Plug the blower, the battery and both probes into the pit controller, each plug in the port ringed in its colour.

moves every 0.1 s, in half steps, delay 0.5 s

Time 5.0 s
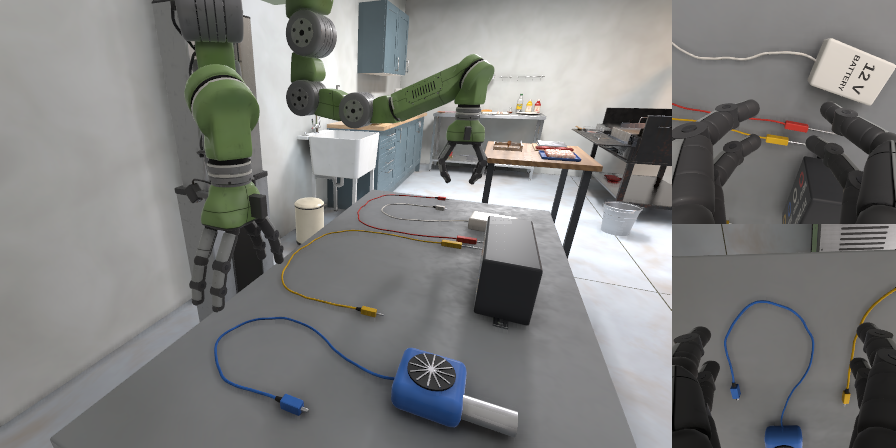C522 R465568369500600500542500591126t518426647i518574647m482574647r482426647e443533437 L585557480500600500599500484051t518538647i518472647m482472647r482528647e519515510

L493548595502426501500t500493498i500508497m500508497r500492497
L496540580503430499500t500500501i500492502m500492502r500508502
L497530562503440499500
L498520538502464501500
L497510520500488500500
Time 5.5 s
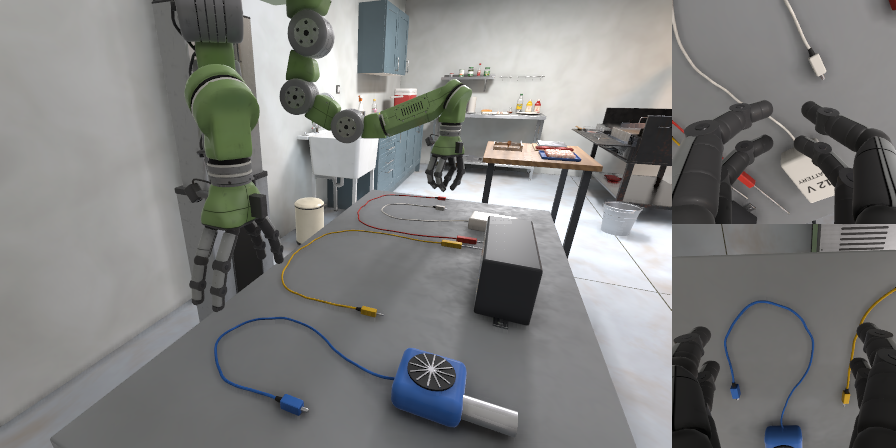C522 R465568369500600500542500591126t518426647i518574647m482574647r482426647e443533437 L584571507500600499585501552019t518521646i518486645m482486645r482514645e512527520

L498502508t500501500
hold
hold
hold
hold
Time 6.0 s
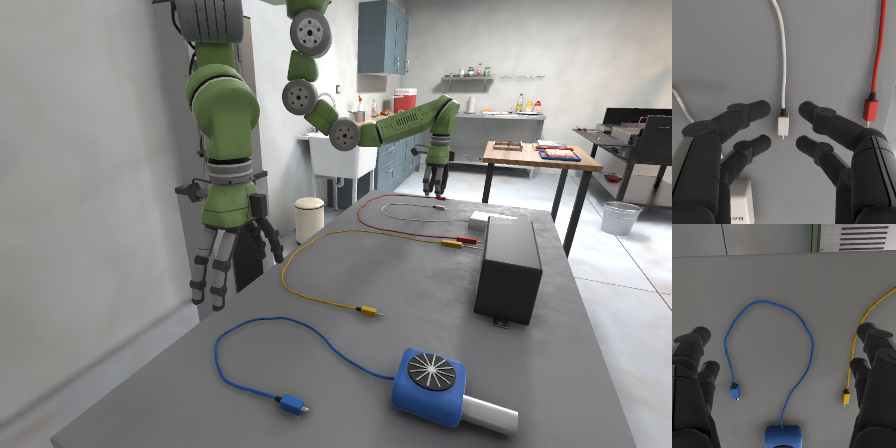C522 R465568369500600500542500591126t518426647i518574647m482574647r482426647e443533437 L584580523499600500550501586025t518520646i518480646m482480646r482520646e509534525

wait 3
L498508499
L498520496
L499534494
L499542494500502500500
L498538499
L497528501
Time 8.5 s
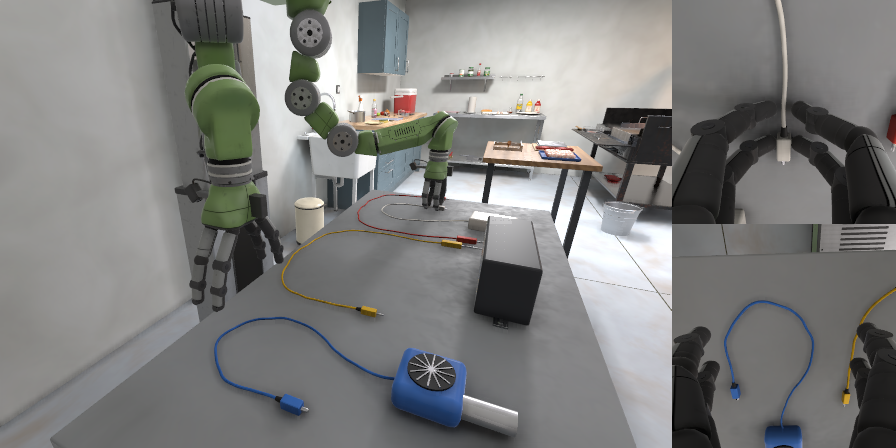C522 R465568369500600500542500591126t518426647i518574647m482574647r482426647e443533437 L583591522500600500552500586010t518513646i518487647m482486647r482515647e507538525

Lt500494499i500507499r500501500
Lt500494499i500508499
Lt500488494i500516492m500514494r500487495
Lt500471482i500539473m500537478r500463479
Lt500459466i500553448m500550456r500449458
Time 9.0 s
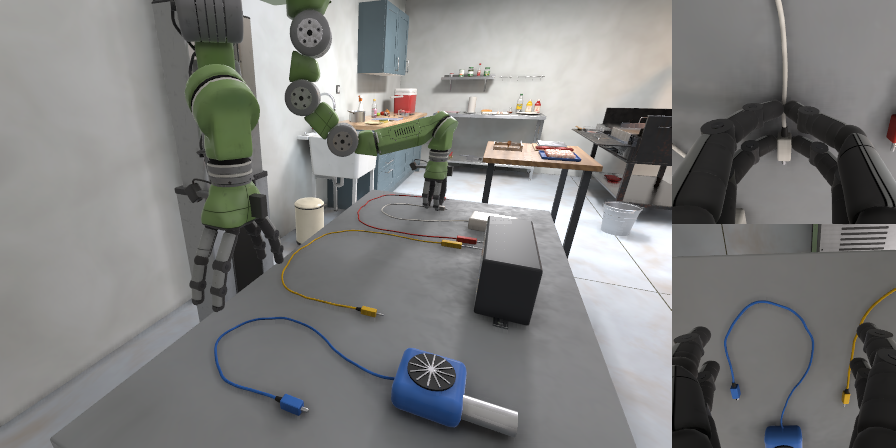C522 R465568369500600500542500591126t518426647i518574647m482574647r482426647e443533437 L583591522500600500552500586000t518507647i518492647m482487647r482515646e507538525

L499496502t500457461i500555440m500552449r500447451
L498484499t500460463i500553441m500552450r500448452
L495468492t500461465i500554441
L491452480t501462466m500552451
L488446458
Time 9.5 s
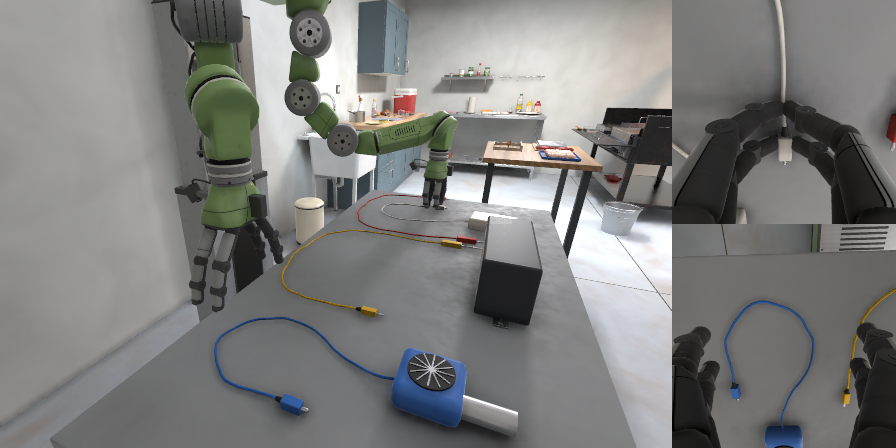C522 R465568369500600500542500591126t518426647i518574647m482574647r482426647e443533437 L583591522499600500552500586000t518505648i518493648m482489646r482513646e507538525

L482448430
L476460413500498500500
L474478402
L472490396501496503500
L471494395
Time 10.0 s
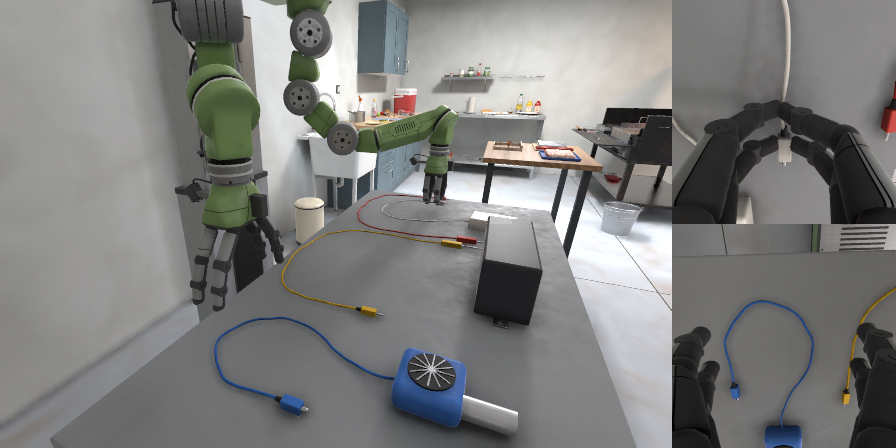C522 R465568369500600500542500591126t518426647i518574647m482574647r482426647e443533437 L583585521500600500552500586000t518500645i518492648m482490645r482512645e507536525

L472496396499496502500
L471496398
L471496398499496502500
L471496398499496502500
L472494396
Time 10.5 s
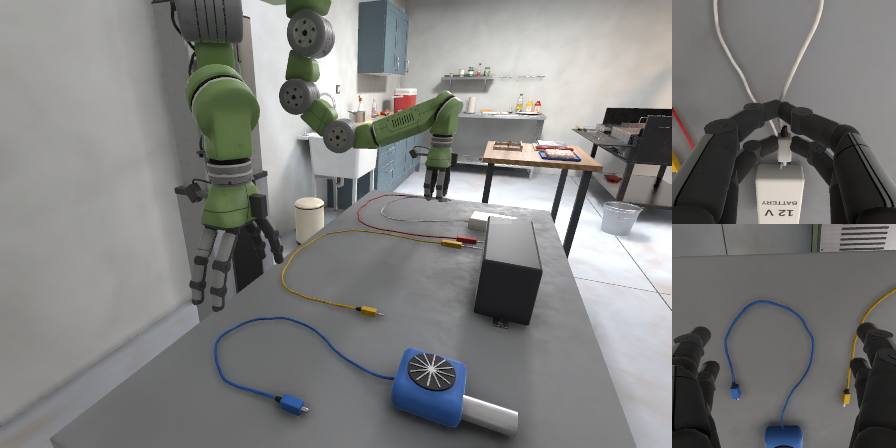C522 R465568369500600500542500591126t518426647i518574647m482574647r482426647e443533437 L577577497500600501550499587000t518500645i518492648m482490645r482512645e506534519

L472494396497498501500
L472496396499496502500
L473494399499496502500
L473494399497496501500
L473496399497496501500
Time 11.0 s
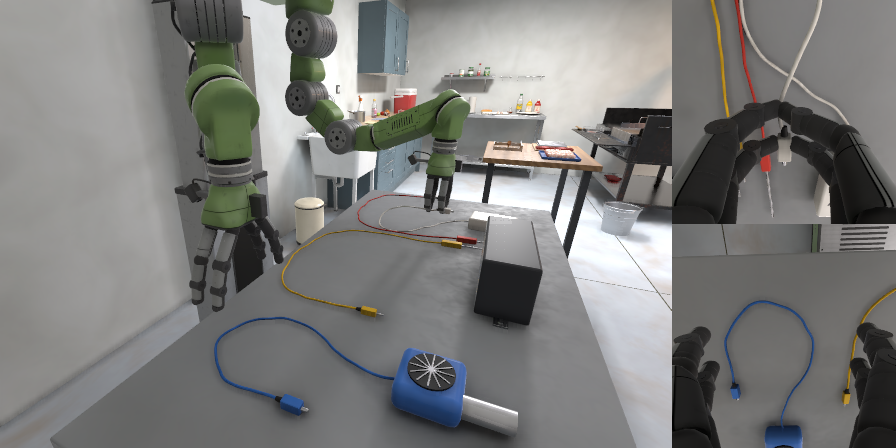C522 R465568369500600500542500591126t518426647i518574647m482574647r482426647e443533437 L570576470498600502547499588000t518500645i518492648m482490645r482512645e509534510

L480504403
L493514411499496502500
L509526433
L521532459
L520530482
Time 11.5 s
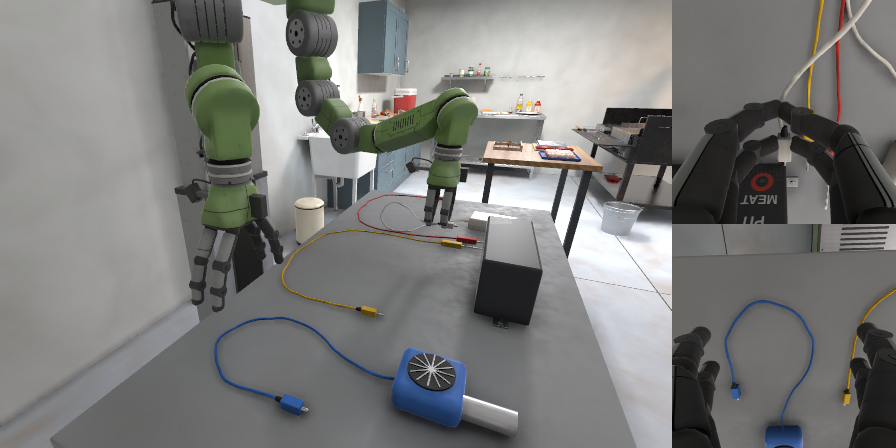C522 R465568369500600500542500591126t518426647i518574647m482574647r482426647e443533437 L563575441497600502544500590000t518500645i518492648m482490645r482512645e513531495

L515518495497500498500
L508508502
L502502504
hold
hold
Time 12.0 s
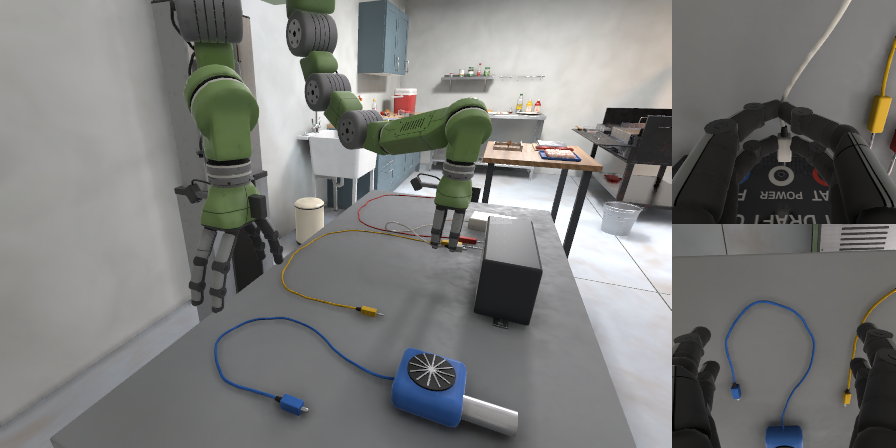C522 R465568369500600500542500591126t518426647i518574647m482574647r482426647e443533437 L562580420496600503542499591000t518500645i518492648m482490645r482512645e519525480

hold
hold
L500498504
L500498507
hold
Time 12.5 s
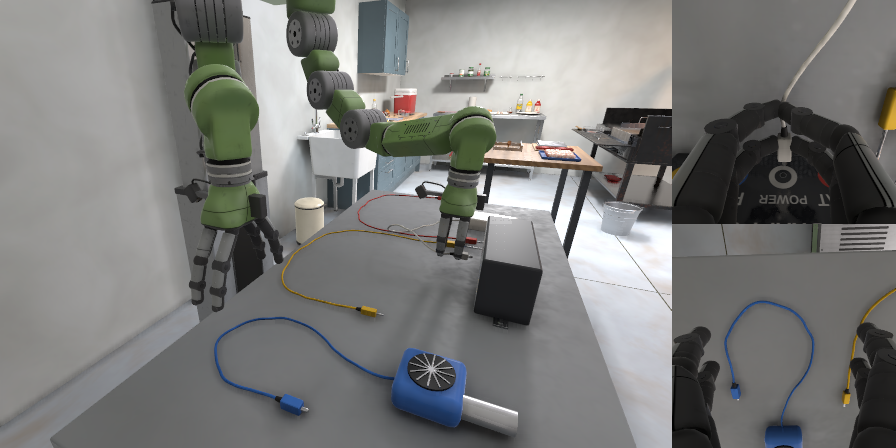C522 R465568369500600500542500591126t518426647i518574647m482574647r482426647e443533437 L564583419497600502542500591000t518500645i518492648m482490645r482512645e520525480

hold
L499498502
hold
hold
L503498499500504500500
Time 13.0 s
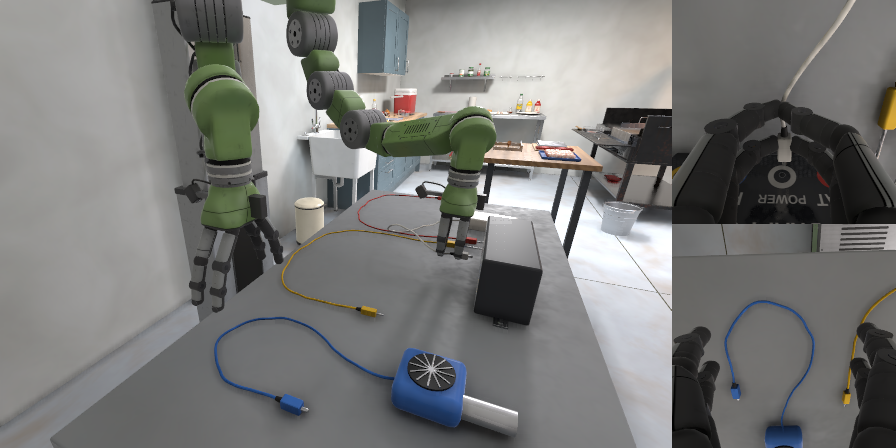C522 R465568369500600500542500591126t518426647i518574647m482574647r482426647e443533437 L565583420497600501542500591000t518500645i518492648m482490645r482512645e520525480

L507498497500506500500
L508498495
L509500496
L511500497
L508498498
L508496498
L510498499
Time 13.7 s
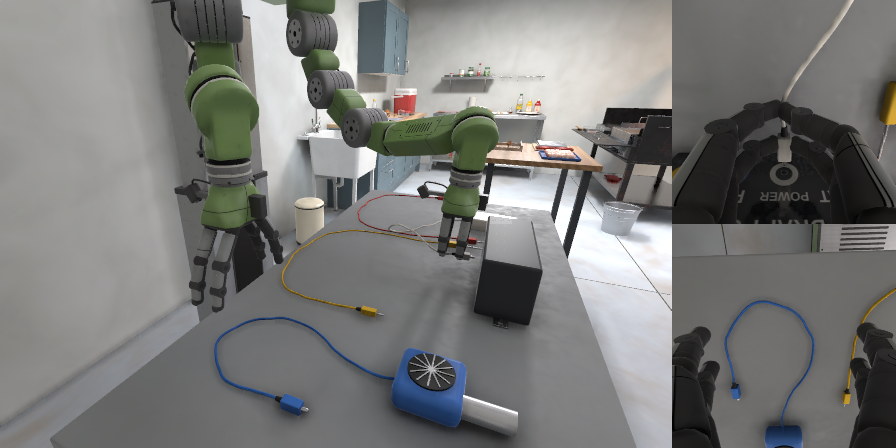C522 R465568369500600500542500591126t518426647i518574647m482574647r482426647e443533437 L566583419497600502544500590000t518500645i518492648m482490645r482512645e520524479

L511498497
L512498496
L516498493
L519498493
L518496494
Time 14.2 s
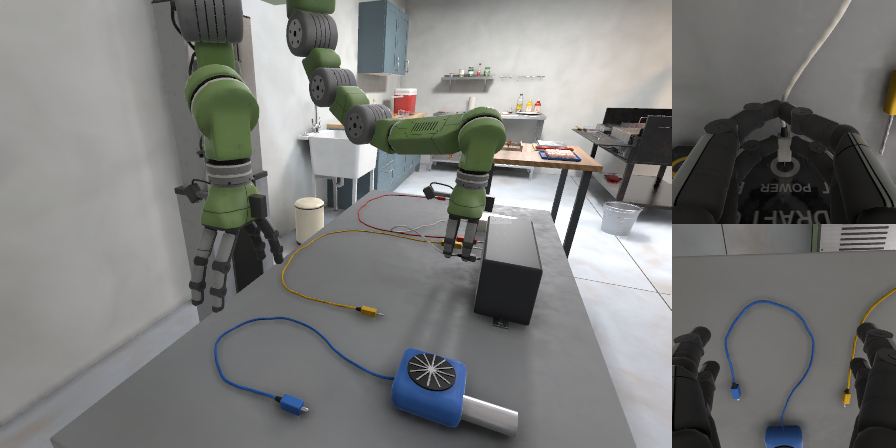C522 R465568369500600500542500591126t518426647i518574647m482574647r482426647e443533437 L568583417497600502544500590000t518500645i518492648m482490645r482512645e522522477

L511498497r500448453
L506498499
L502498501
L498498503
L496498502
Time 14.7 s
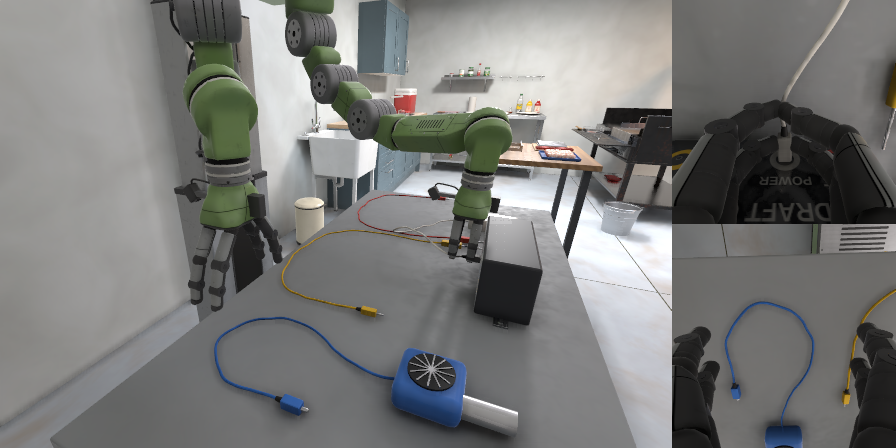C522 R465568369500600500542500591126t518426647i518574647m482574647r482426647e443533437 L570583417496600502544500590000t518500645i518492648m482490645r482512645e525519475

L496498502
hold
hold
hold
hold
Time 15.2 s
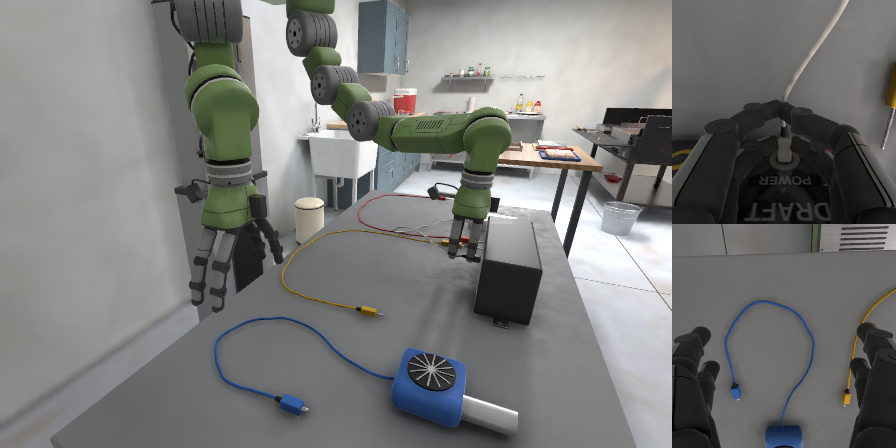C522 R465568369500600500542500591126t518426647i518574647m482574647r482426647e443533437 L570583417497600502544500590000t518500645i518492648m482490645r482512645e524520476

Lt501463468i500555442m500551452r500449454
L499498502t501474479i500546461m500542468r500458469
Lt501498495i500517488m500516491r500483492
L501496503t501518501i500490498m500492500r500506500
L501494503t500519502i500484500m500489501r500509501
L499490502m500488501r500509501
L495482504t500506501i500492501m500493501
L492472514m500498500r500502500
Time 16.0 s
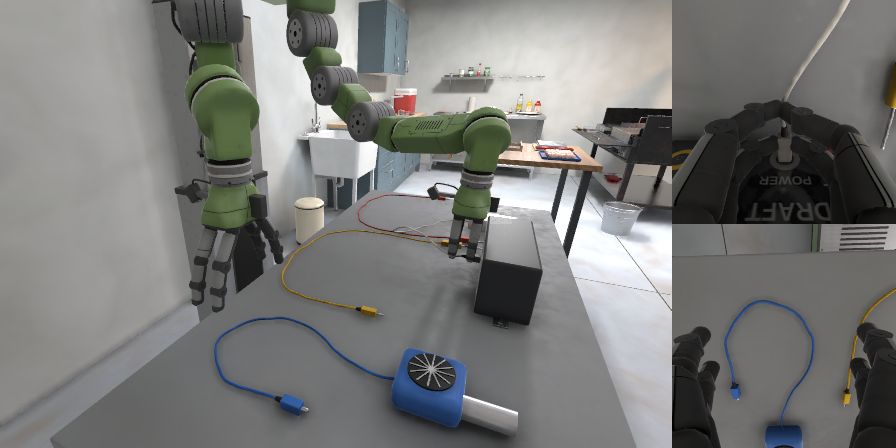C522 R465568369500600500542500591126t518426647i518574647m482574647r482426647e443533437 L570583417497600502544500590000t518502645i518493648m482490645r482512645e524520476

L492466535m500501500
L497466559r500499500e490516536
L506478586
L515490605
L519500615
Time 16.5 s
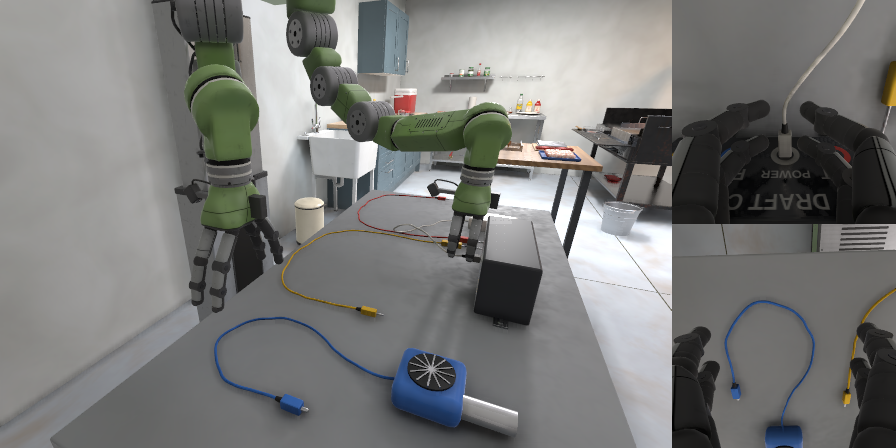C522 R465568369500600500542500591126t518426647i518574647m482574647r482426647e443533437 L570580417497600502544500590026t518521647i518479647m482478646r482522646e524520476

L521500614
L523502615
L521502614502498501500
L521502614
L522502612501498498500
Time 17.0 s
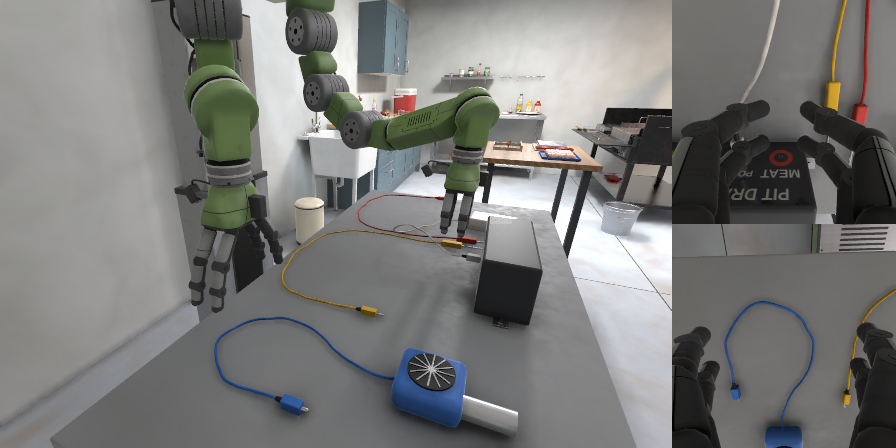C522 R465568369500600500542500591126t518426647i518574647m482574647r482426647e443532437 L571574436497600501544501590026t519521647i518479646m482479646r482521646e520526488

L522502612501498498500
L520502613501498498500
L520502613
L521502611501496498500
L521502611
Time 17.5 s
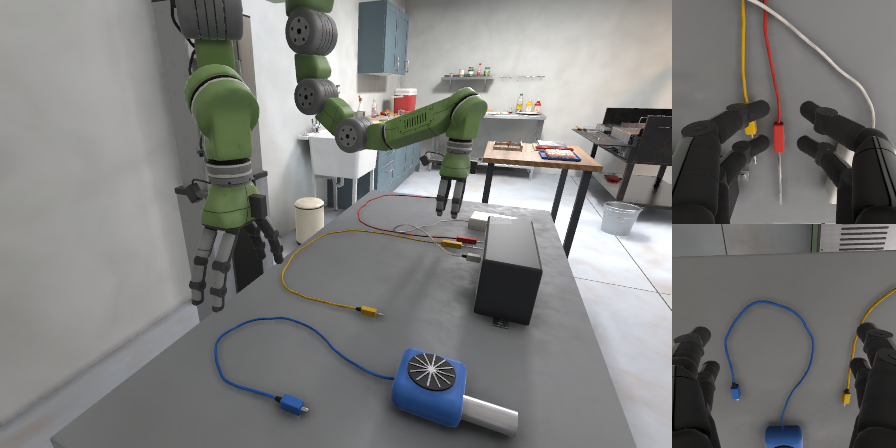C522 R465568369500600500542500591126t518426647i518574647m482574647r482426647e443532437 L577575466497600501544501590026t519521647i518479646m482479646r482521646e516532504

L521500611
L521500611503498499500
L521500611
L519502610501498498500
L519504610501498498500
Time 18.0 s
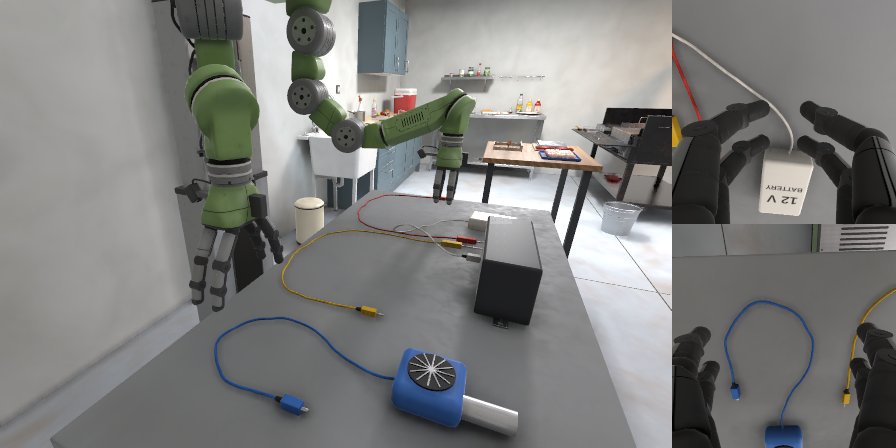C522 R465568369500600500542500591126t518426647i518574647m482574647r482426647e443532437 L582575495498600500541501591026t519521647i518479646m482479646r482521646e513533516

L518510608501498498500
L519516603501498498500
L516520585501498498500
L512520564501498498500
L505514541
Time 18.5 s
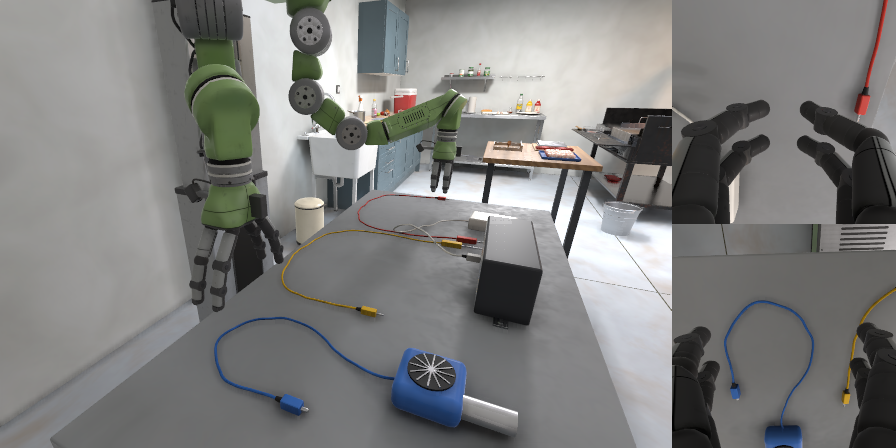C522 R465568369500600500542500591126t518426647i518574647m482574647r482426647e443532437 L588576525499600500540501592026t519521647i518479646m482479646r482521646e514533525

L501506522
L500502507
L499500502
hold
hold
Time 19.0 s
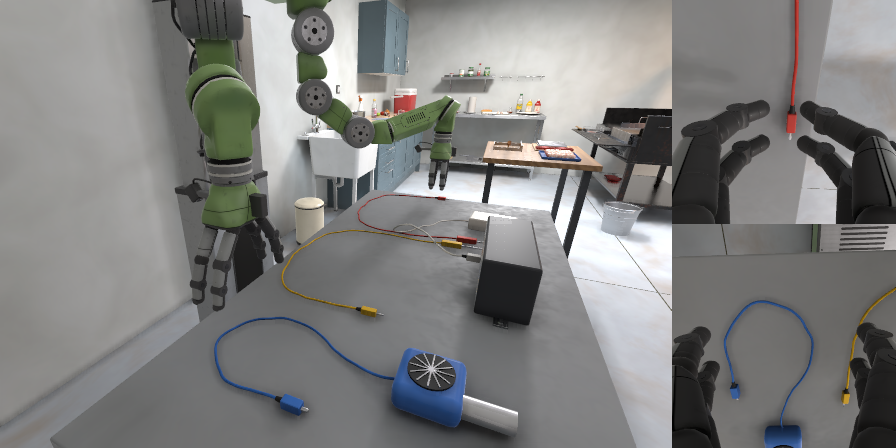C522 R465568369500600500542500591126t518426647i518574647m482574647r482426647e443532437 L593581547499600499538501592026t519521647i518479646m482479646r482521646e518533532

hold
L498498499
L497498498
hold
L497498498
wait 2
L498514499
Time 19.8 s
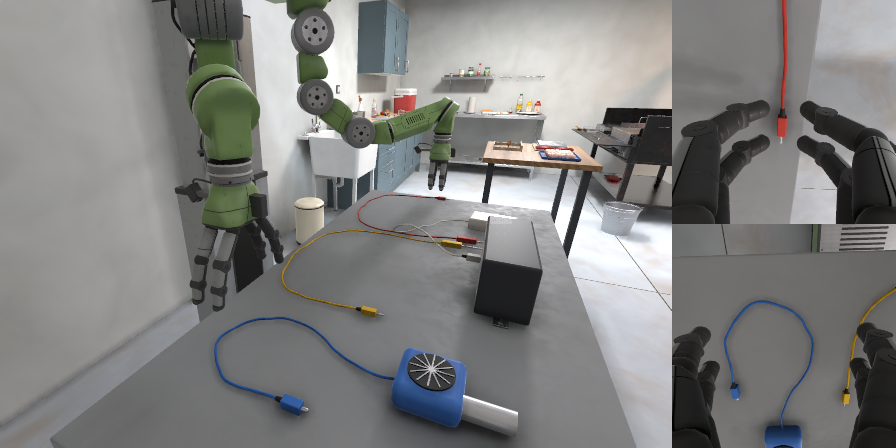C522 R465568369500600500542500591126t518426647i518574647m482574647r482426647e443532437 L593582549500600500538500592026t519521647i518479646m482479646r482521646e519533533

L498532499500502500500
L497540501500504500500
L497538501
L497528501
L497516501
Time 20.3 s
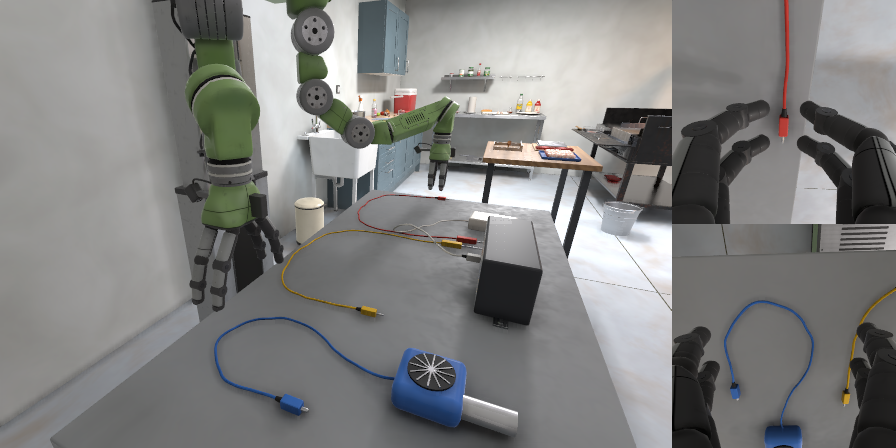C522 R465568369500600500542500591126t518426647i518574647m482574647r482426647e443532437 L593581548500600500538500592026t519521647i518479646m482479646r482521646e519533533

hold
hold
Lt500497500i500502500m500502500r500498500
Lt500495500i500505500m500504500r500496500
Lt500495500m500504500
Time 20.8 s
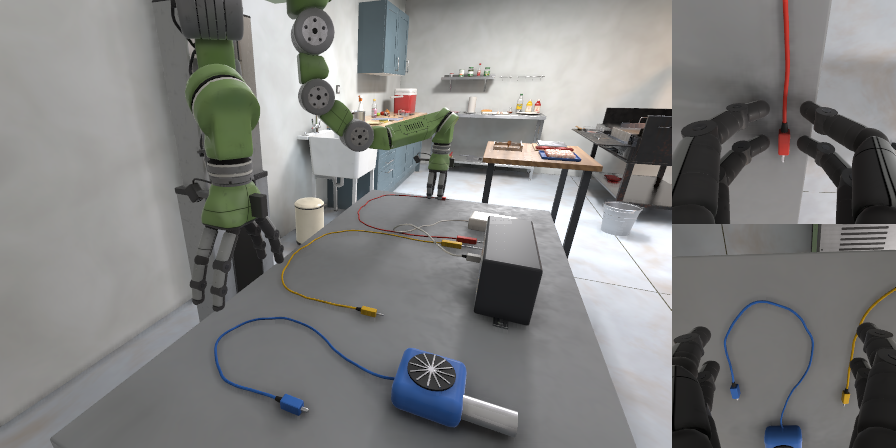C522 R465568369500600500542500591126t518426647i518574647m482574647r482426647e443532437 L593591549499600500540500592026t519521647i518479646m482479646r482521646e518535533

Lt500495500i500505500m500504500r500496500
Lt500495500i500505500m500504500r500496500
Lt500495500i500505500m500504500r500496500
Lt500495500i500505500m500504500r500496500
Lt500495500i500505500m500504500r500496500
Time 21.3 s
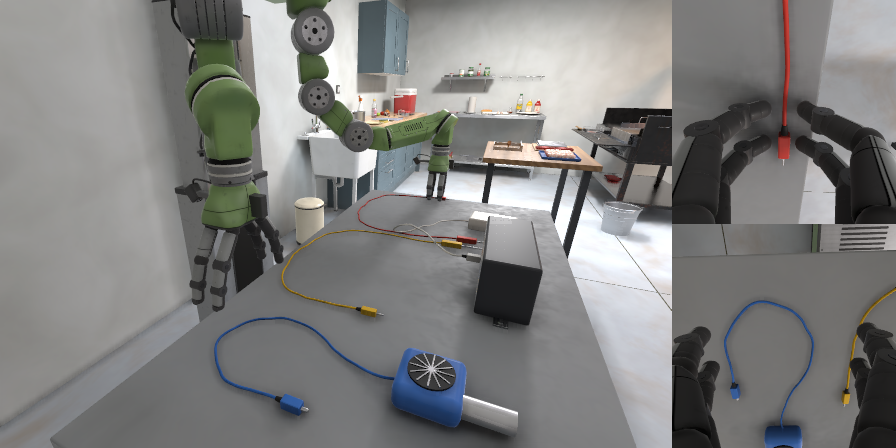C522 R465568369500600500542500591126t518426647i518574647m482574647r482426647e443532437 L592591548500600500540500592020t519518647i518482646m482481646r482519646e518536533

Lt500495500i500505500m500504500r500496500
Lt500495500i500505500m500499500r500501500
Lt500495500i500505500m500499500r500501500
Lt500494500i500506500
Lt500494499i500507499
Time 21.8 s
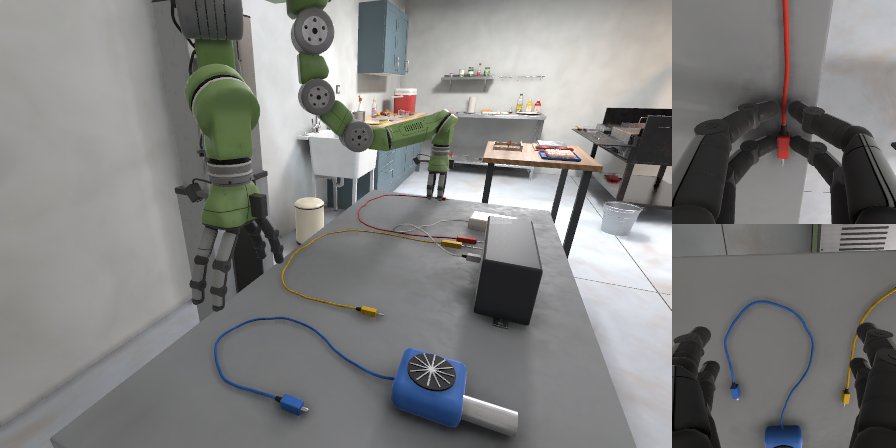C522 R465568369500600500542500591126t518426647i518574647m482574647r482426647e443532437 L592591549500600500540500592005t519510647i518489647m482487646r482513646e518536533

Lt500490495i500514494m500512496r500488496
Lt500473482i500538474m500536479r500464479
Lt500460468i500552451m500550458r500450458
L497500501t500458463i500554442m500553449r500448449
L497490498i500552444m500552450r500448450
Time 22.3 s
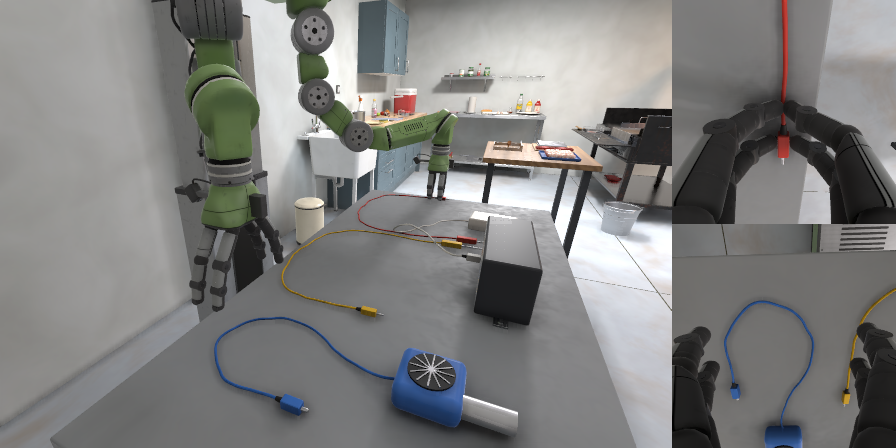C522 R465568369500600500542500591126t518426647i518574647m482574647r482426647e443532437 L592591549500600500540500592000t519506648i518492648m482486647r482514647e518536533

L496476495
L495458485r500449451
L491446469500502500500
L485446441
L478452418
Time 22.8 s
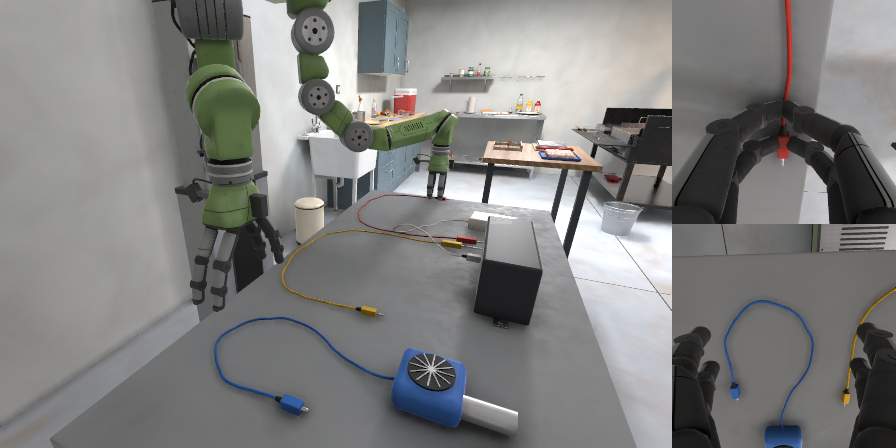C522 R466568369500600500542500591126t518426647i518574647m482574647r482426647e443532437 L592591548500600500540500592000t519503646i518495647m482489646r482510645e518536533

L473470403
L472486396
L472494393499500502500
L472496393
L472496393499500502500
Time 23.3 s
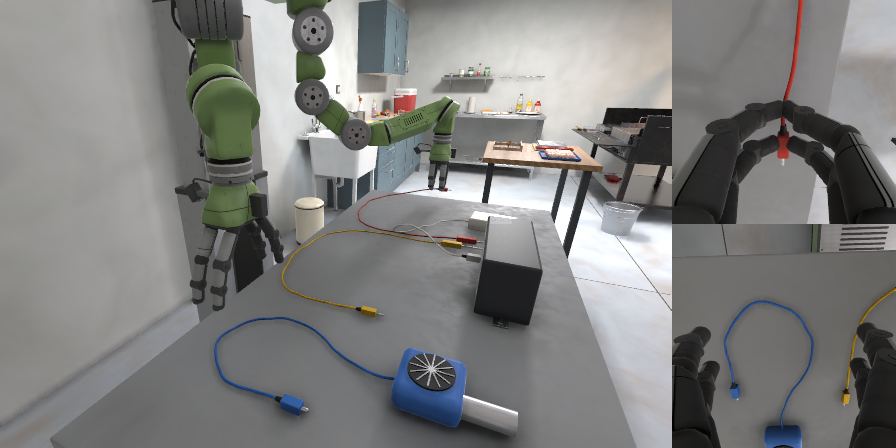C522 R465568369500600500542500591126t518426647i518574647m482574647r482426647e443532437 L590580539500600500540500591000t519503646i518494647m482489646r482510645e516534530

L471498395
L471498395499502502500
L472496396
L473494394499500502500t499460465
L472494393499500502500
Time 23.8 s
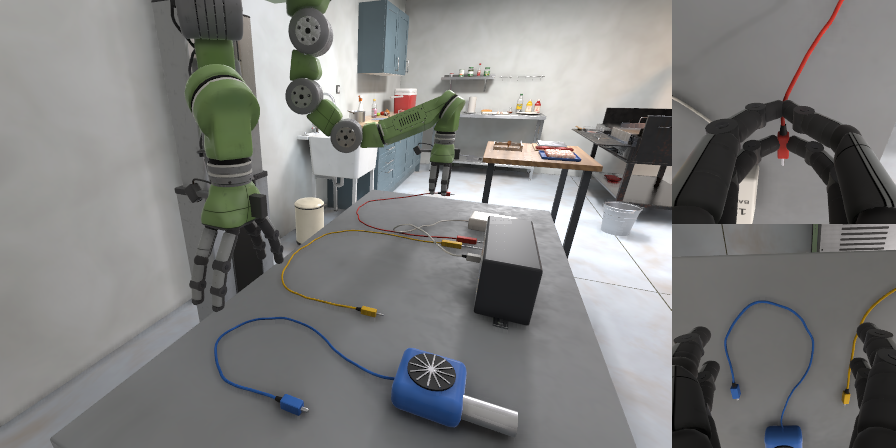C522 R465568369500600500542500591126t518426647i518574647m482574647r482426647e443532437 L583576511500600501540499591000t519503646i518494647m482489646r482510645e511535523

L471496395
L472496396
L472496396499502502500
L472496396
L473494394
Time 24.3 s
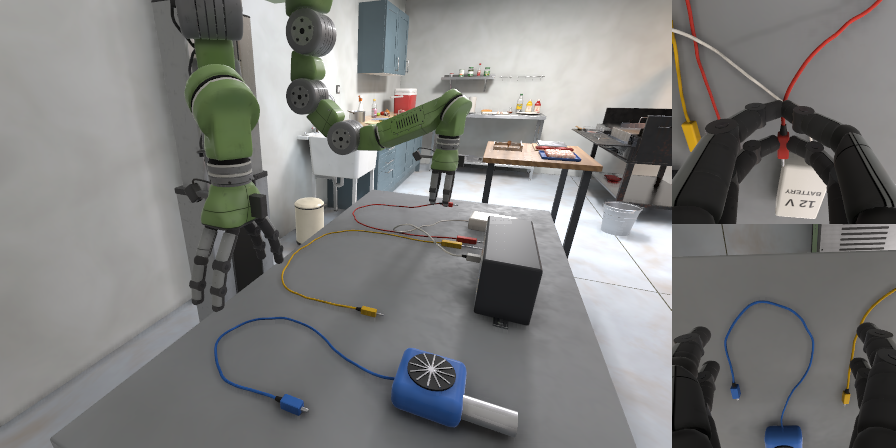C522 R465568369500600500542500591126t518426647i518574647m482574647r482426647e443532437 L576576483498600502541499591000t519502646i518494647m482489646r482510645e510535515

L475498395497500501500
L486508404
L499520417
L513530445
L521534470497500501500
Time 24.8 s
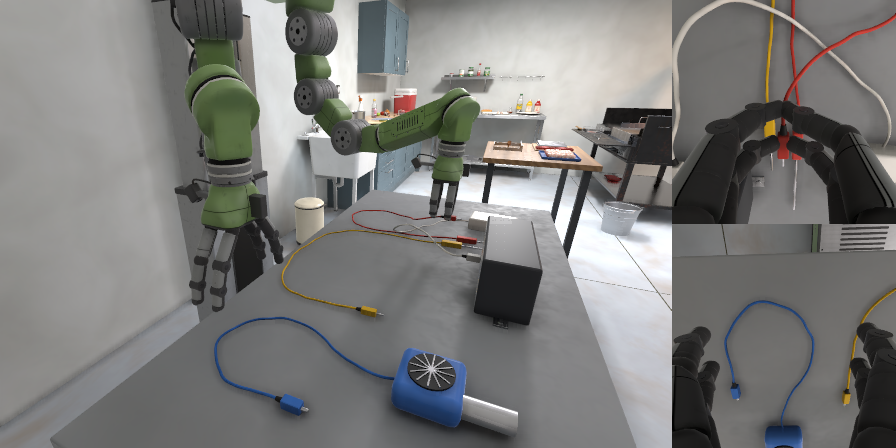C522 R465568369500600500542500591126t518426647i518574647m482574647r482426647e443532437 L569575454497600502542499591000t518502646i518494647m482489646r482510645e513533503

L518524490
L512512500498500499500
L505506503
hold
hold
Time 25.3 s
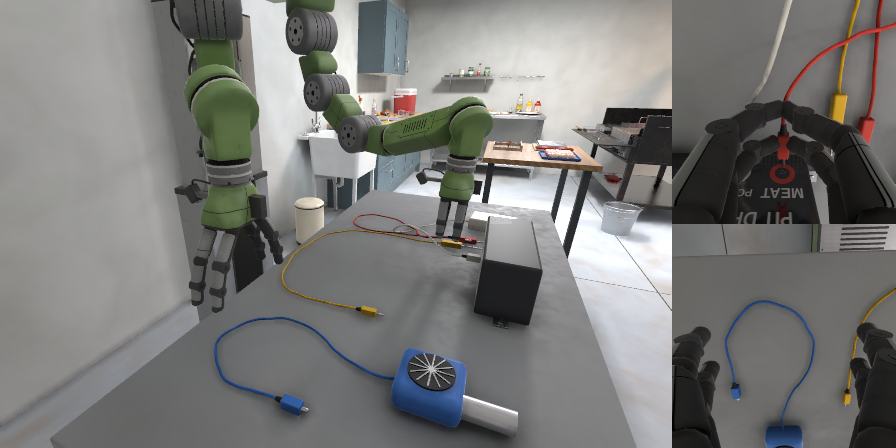C522 R465568369500600500542500591126t518426647i518574647m482574647r482426647e443532437 L568580433497600502542499591000t518502646i518494647m482489646r482510645e518529489

hold
hold
hold
L501498506
hold
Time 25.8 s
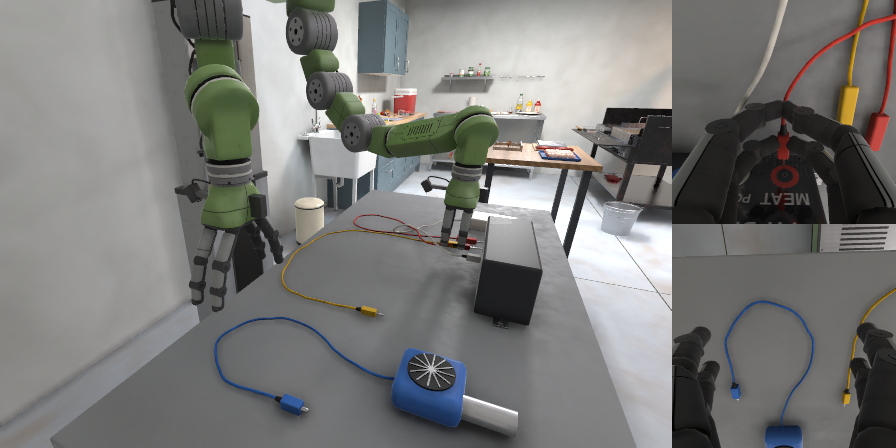C522 R465568369500600500542500591126t518426647i518574647m482574647r482426647e443532437 L570583431497600502542500591000t518502646i518494647m482489646r482510645e520528487

L500498504
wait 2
L503498502500502500500
L506498501
L510496499498502499500
L510496499
L510498499
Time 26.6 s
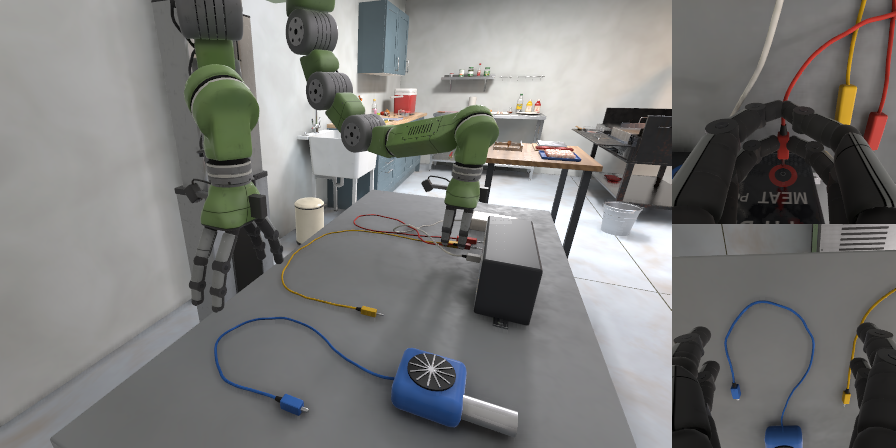C522 R465568369500600500542500591126t518426647i518574647m482574647r482426647e443532437 L571583432497600501542500591000t518502646i518494647m482489646r482510645e520528487

L509500496
L513498494
L519498493
L520498494
L520498494
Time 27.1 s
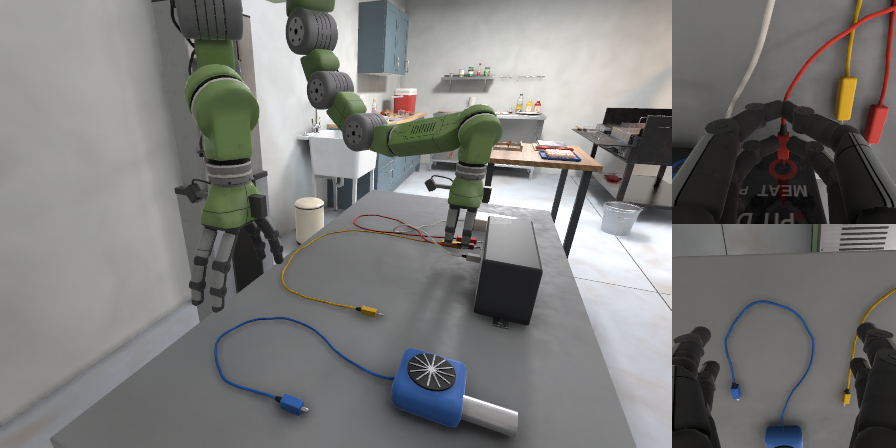C522 R465568369500600500542500591126t518426647i518574647m482574647r482426647e443532437 L573582431497600501543500590000t518502646i518494647m482489646r482510645e522527487

L518496494499500497500
L511498497
L504498500
L501498503
L497498505
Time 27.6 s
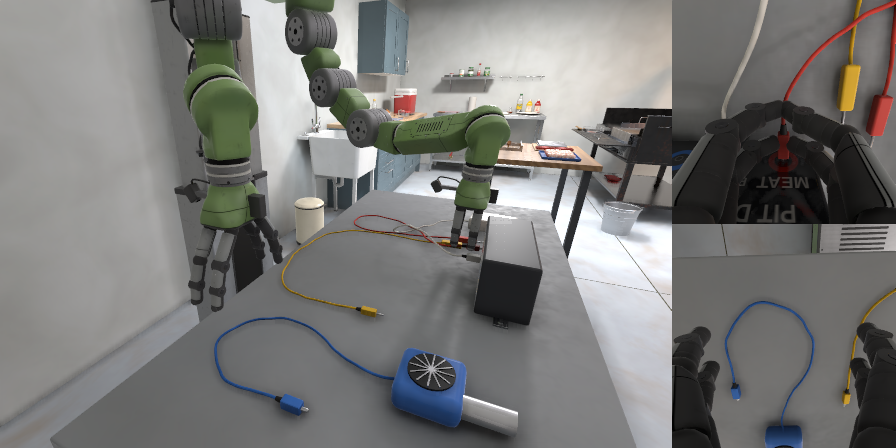C522 R465568369500600500542500591126t518426647i518574647m482574647r482426647e443532437 L576583430496600501543500590000t518502646i518494647m482490645r482510645e525525484

L495498504
L495498504
hold
hold
R506498506t500505500i500495500m500495500r500505500 Lt500464470i500550451m500549457r500452458
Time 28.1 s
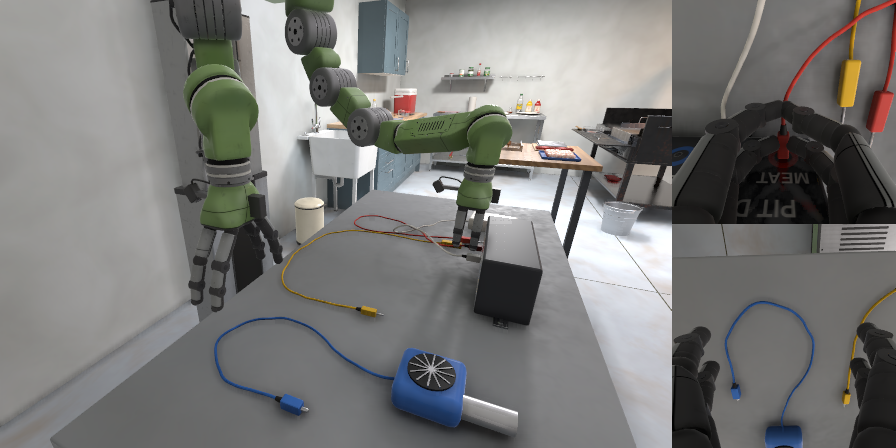C522 R465568369500600500542500591126t518426647i518574647m482574647r482426647e443532437 L576583430497600501543500590000t518502646i518494647m482489646r482510645e525524484

R516500508t500511500i500489500m500489500r500511500 L498498503t500483486i500531477m500531480r500470480
R527500510500498500500t500511500i500489500m500489500r500511500 Lt500509499i500498497m500502498r500499498
R537500513t500509499i500489499m500489499r500511499 L501496503t500518501i500485500m500490501r500511501
R546500517t500506500i500489500m500489500r500511500e501496494 L501494503m500489501r500512501e504498498
R552502518t500505500i500489500m500489500r500511500 L498490503m500489501r500511502
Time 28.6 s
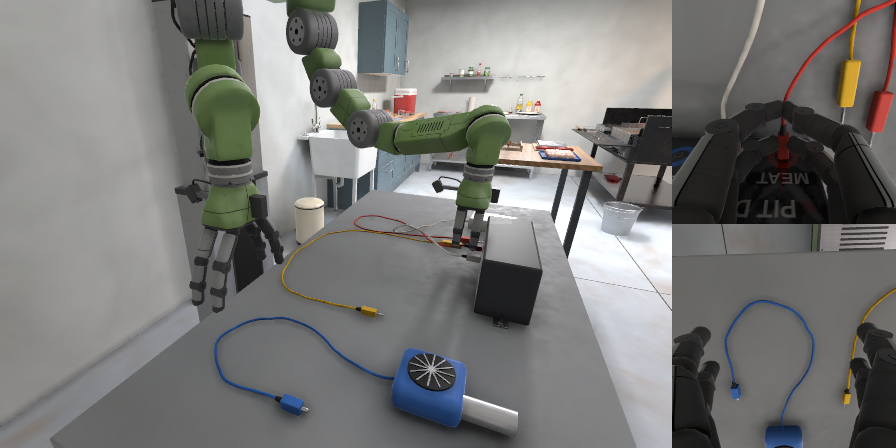C522 R465568369500600500542500591126t518426647i518574647m482574647r482426647e443532437 L576583430498600501543500590000t518502646i518494647m482489646r482510645e524525485

R557504518t500506500i500488500m500488500r500512500e504492493 L495482504m500496501r500504501e500502500
R557504518498498499500t500507500i500489500m500489500r500511500 L490474508
R557506518t500508500i500489500m500489500r500511500 L484464523m500502500r500499500
R555508517501498498500t500508500i500488500m500488500r500512500 L478458543r500499500
R555510517t500509500i500488500m500488500r500512500 L475464571
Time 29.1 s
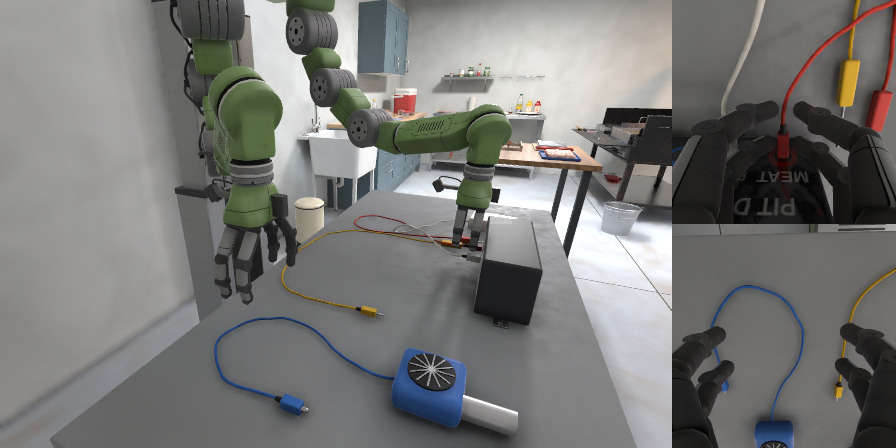C522 R474569371499600500541500591100t518441647i518557647m482557647r482443647e443532436 L576582430497600501543500590018t518518646i518484646m482482646r482518646e524525485

R554510519t500509500i500488500m500488500r500512500 L472476595r500499500
R554514519t500509500i500488500m500488500r500512500 L471484609
R552516518498498499500t500511500i500489500m500489500r500511500 L472488607
R551520517t500512500i500494500m500494500r500506500 L475494597
R547524515t500512500i500496500m500496500r500504500 L480496582
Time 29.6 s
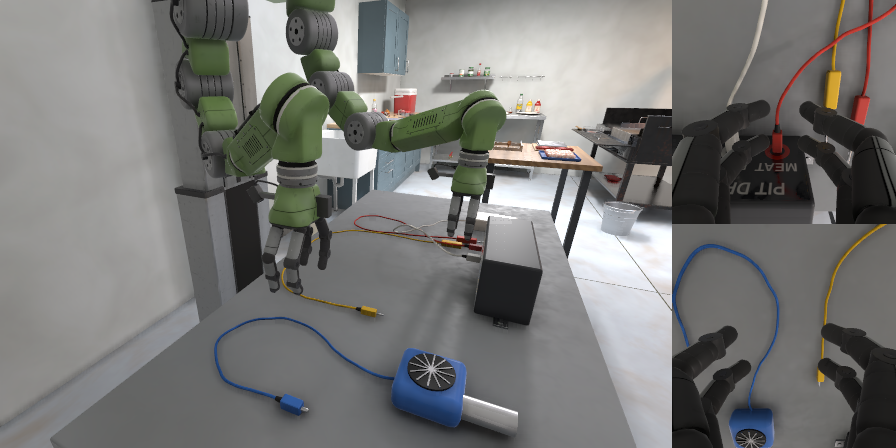C522 R489571375499600500540500592071t518452647i518539647m482539647r482460647e445533433 L573575434498600501543500590025t518521647i518480647m482479647r482522647e522527488

R539522510t500502499i500497499m500497499r500503499 L486496562
R528518508501498498500t500511496i500481493m500481493r500519493 L489498540
R516512505t500503500i500499500m500499500r500501500 L493500519
R507506504t500502501 L498500508
Rt500501501i500501501m500501501r500499501
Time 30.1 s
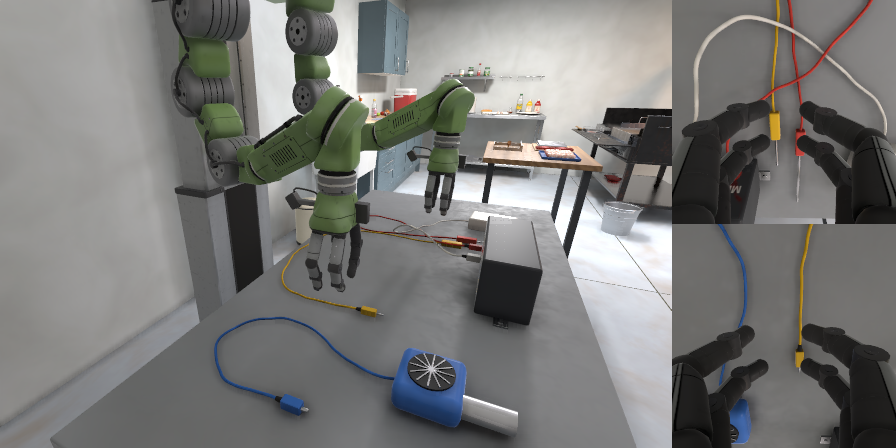C522 R503575380499600500539500592039t518468647i518523647m482523647r482477647e450536430 L566570459498600500543501590026t518521647i518480647m482479647r482521647e511533505

R499500502t500501501i500504501m500504501r500496501
Re491472506 Le492462505
Re491470506 Le489452507
Re491468506
Re491468506
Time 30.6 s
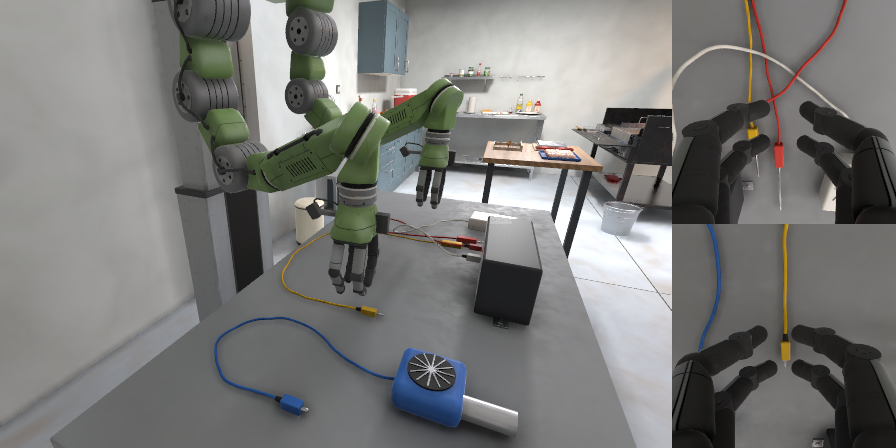C522 R510580381499600500538500592024t518478646i518517646m482517646r482483646e453538428 L564570468498600501543500590026t518521647i518480647m482479647r482521647e507533510

hold
hold
Re491470506
R498498503 L497498501
hold
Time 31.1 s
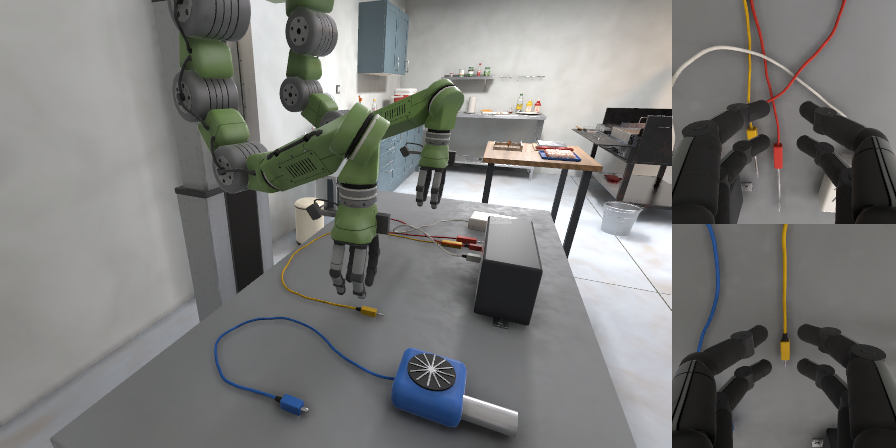C522 R510580381500600500538500592026t518478647i518520647m482520647r482480647e453538428 L564570469497600501543500590026t518521647i518480647m482479647r482521647e505527511

Re491470506
hold
hold
R499510502
R499522502
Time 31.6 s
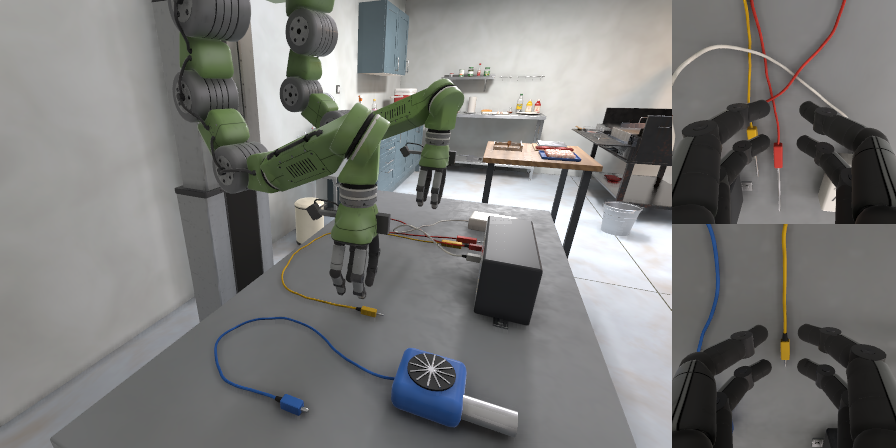C522 R511580381500600500538500592026t518478647i518521647m482521647r482479647e453538428 L564570468497600501543500590026t518521647i518480647m482479647r482521647e505527511

R500532500
R502538501
R502536501498502499500
R499528502
R499518502
